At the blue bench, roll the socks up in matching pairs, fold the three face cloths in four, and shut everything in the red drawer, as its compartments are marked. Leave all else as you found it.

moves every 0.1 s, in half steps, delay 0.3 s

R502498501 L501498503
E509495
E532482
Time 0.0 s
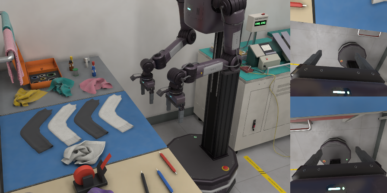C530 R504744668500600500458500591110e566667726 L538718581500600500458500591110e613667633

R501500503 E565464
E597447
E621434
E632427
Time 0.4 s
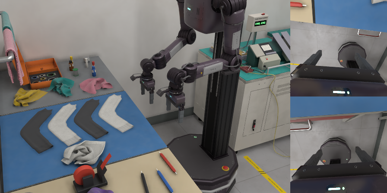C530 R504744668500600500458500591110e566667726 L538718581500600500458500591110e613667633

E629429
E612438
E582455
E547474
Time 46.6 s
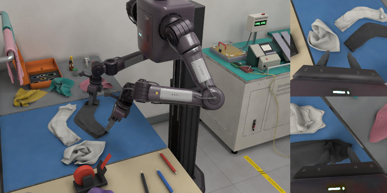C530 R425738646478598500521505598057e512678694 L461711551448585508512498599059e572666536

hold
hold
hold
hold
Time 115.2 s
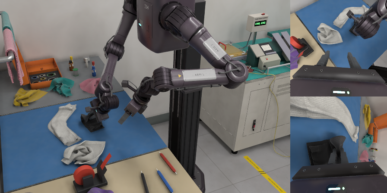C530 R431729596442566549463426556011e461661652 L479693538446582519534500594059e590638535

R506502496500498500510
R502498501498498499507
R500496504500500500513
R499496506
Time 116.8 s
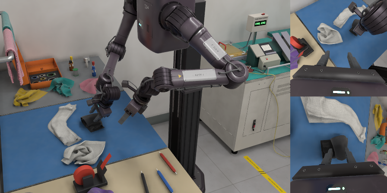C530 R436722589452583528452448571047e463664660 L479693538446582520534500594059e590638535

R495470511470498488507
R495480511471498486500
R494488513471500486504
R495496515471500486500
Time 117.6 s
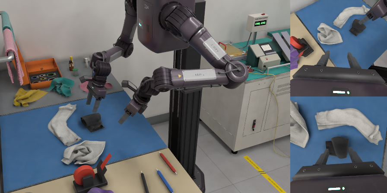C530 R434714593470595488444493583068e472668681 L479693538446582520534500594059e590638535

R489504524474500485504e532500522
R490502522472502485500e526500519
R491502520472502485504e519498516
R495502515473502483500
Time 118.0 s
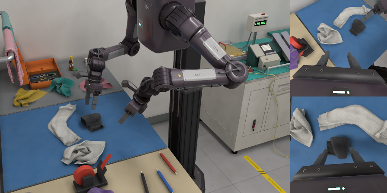C530 R431715598483592466446520582076e482669690 L479693538446582519534500594059e590638535

R498500510479500488500
hold
R501500503498500499500
hold
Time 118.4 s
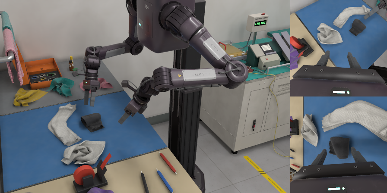C530 R430715601492585449450541576080e486668693 L479693538446582519534500594059e590638535

hold
R499512506492500494496
R495526511483500485500
R492536516477500483500
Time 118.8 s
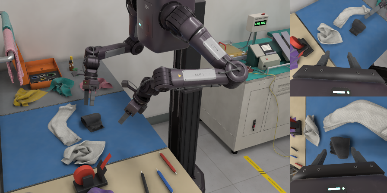C530 R430715601493585448450542576080e486668693 L479693538446582519534500594059e590638535

R490538517477500483500
R493536514479500483500
R496530509480500486500
R500524504492500494500
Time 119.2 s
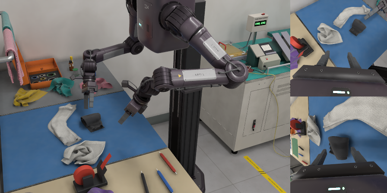C530 R428722603502578437455557569079e486668694 L479693538446582519534500594059e590638535

R505518498504500502500
R508516493509500504500
R510514489508500506500
R510510487508500506500
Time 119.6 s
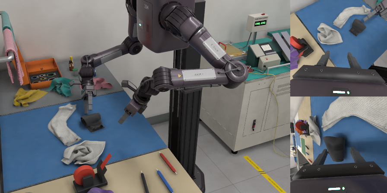C530 R428729604507572430460566564076e485668693 L479693538447582519534500594059e590638535

R510508487507500503496
R511504485502500501500
R513502482495500497500
R514502480489500495496
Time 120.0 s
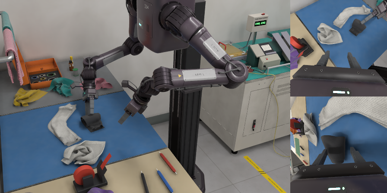C530 R429731601504576435458560568076e486669692 L479693538446582519534500594059e590638535

R515502478487500494496
R510502483490500493496
R509504485490500493496
R504506491491500496496
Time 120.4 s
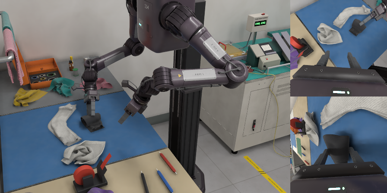C530 R432731598506573431459565565068e487669690 L479692538446582519534500594059e590638535

R504510495495500497496
R500514500497500501496
R499518502498500499496
R499520502498500499496
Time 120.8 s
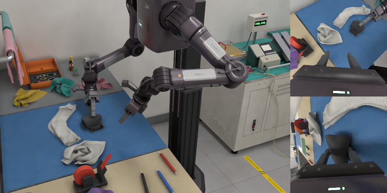C530 R433732597508569429462568562059e486669689 L479692539446582519534500594059e590638535

R499520502498500499496
R500518500498500499496
R501518498498500499496
R502516496498500499496
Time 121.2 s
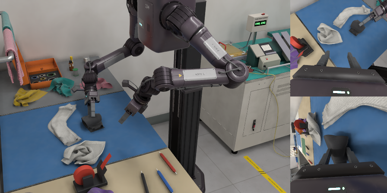C530 R432733597508569428461569561048e486669689 L480692539446582519534500594059e590638535

R503514495499500497496
R503512493499498497496
R503512493498498499496
R504510491497500501496
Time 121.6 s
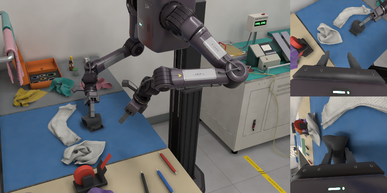C530 R432733598508569428462569562039e486669689 L479692539446582519534500594059e590638535

R504508491497500501496
R506506492498500499496
R503506493498500499496
R503504495497500501496
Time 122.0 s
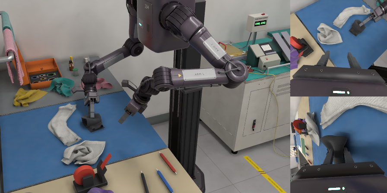C530 R432734598508569428462569562030e486669689 L479692539446582519534500594059e590638535

R502502496497500501496
R502502496498500499496
R501500498498500499496
R502500501500500500496
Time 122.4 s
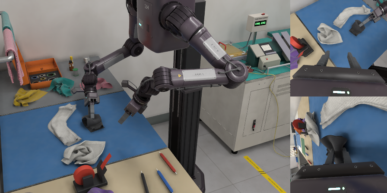C530 R432735597509569428462569561023e486669689 L479693538446582519534500594059e590638535

R501500503
R501500503499500502496
hold
R499500502500500500496
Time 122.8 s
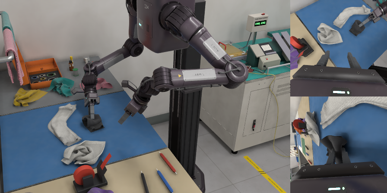C530 R432735597509569428462569561019e485669688 L479693538446582519534500594059e590638535

hold
R501500503500500500496
hold
R498500504500500500505
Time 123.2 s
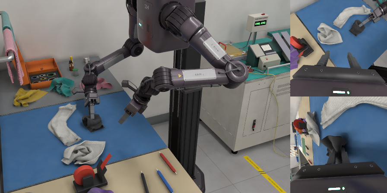C530 R432735597509568427462570561016e485669688 L479693538446582519534500594059e590638535

hold
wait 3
R492500516502502501500
R485496528503502504500
R482494534503500504500
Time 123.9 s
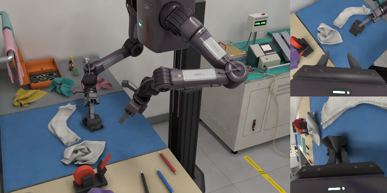C530 R432735597509568427462570560016e485669688 L479693538446582519534500594059e590638535

R484494530504500502500
R490492517512500508500
R497488507520500514500
R501486503522500515500
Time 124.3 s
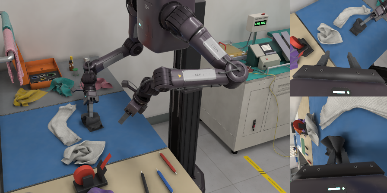C530 R429734602508569428461568562015e484669691 L479693538446582519534500594059e590638535

R504484500523500513500
R504484497524500514500
R504484495524500516500
R504486495526500519500
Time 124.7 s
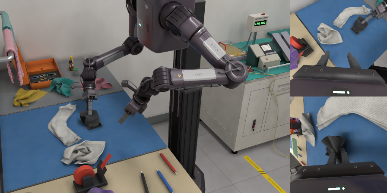C530 R429732603502579439456555571015e486668693 L479693538446582519534500594059e590638535

R504488495530500521500
R504488495531498519500
R505488494531498519500
R506488492532500522500
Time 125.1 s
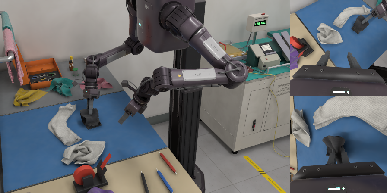C530 R429729602491589456450534580015e486668693 L479693538446582519534500594059e590638535

R509488491532500522500
R508492493533498520500
R508496493531498519500
R507496494528500520500
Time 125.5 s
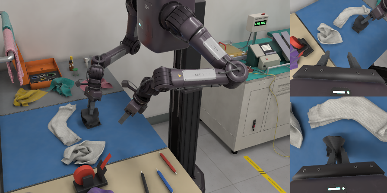C530 R431726599477595478446506584015e476667692 L479693538446582519534500594059e590638535

R507498494527500517500
R508500493525500516500
R508502493525498516500
R506502492525498516500
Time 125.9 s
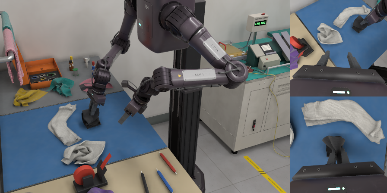C530 R432725598464593498447482583015e465665687 L479693538446582519534500594059e590638535

R506502492525500516500
R508502493525500516500
R508504493525498516500
R508506493525498516500
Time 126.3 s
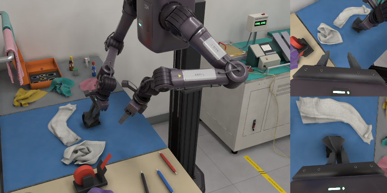C530 R433726595452586517451457575015e457662672 L479693538446582519534500594059e590638535

R509508491525500516500
R509510491524500516500
R510510489522498515500
R510510487513498510500
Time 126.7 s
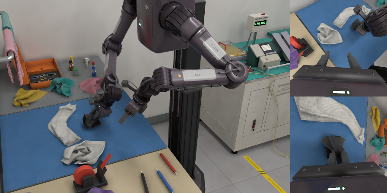C530 R434727593441574533457437564015e457661659 L479693538446582519534500594059e590638535

R510510487503500504510
R505506494500500500504
R502500501500500500510
R497496505
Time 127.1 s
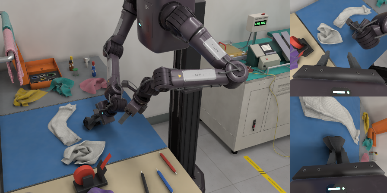C530 R437730590435563541463425555015e461659648 L479693538446582519534500594059e590638535

R497496507500500500505
R499494506
R500492504498500499500
R503492499493500497500
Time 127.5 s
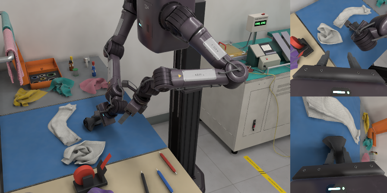C530 R436730590435563542463425555028e460659649 L479693538446582519534500594059e590638535

R507492494490500493503
R512488488488500492500
R513486486486500491500
R510484487486500491500
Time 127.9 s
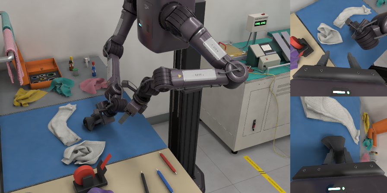C530 R437729589436566539461428558033e460660651 L479693538446582519534500594059e590638535

R509482491486500491508
R507476494482500487500
R504470497475500484506
R502464501471502482500
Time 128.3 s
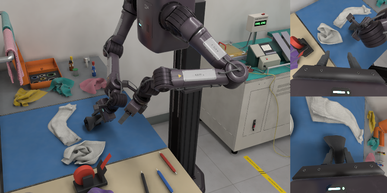C530 R439726586441574533457437564040e459661655 L479693538446582519534500594059e590638535

R500460504471502482507
R497460505474500481500
R497462507474500481506
R496470509471502482500
